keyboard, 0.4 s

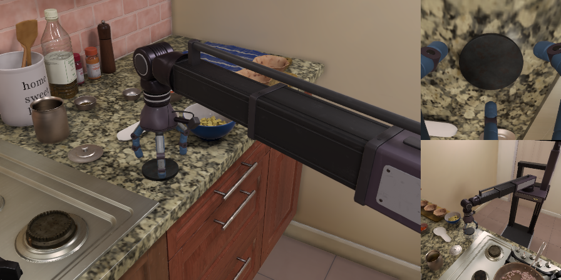R -116 581 894, 0 100 0, -80 0 -60, 106, tips 0 -61 146, 53 30 147, -52 30 147. Camera 619, 0 51 86, 100 0 0

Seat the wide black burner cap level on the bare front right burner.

> a5 w1
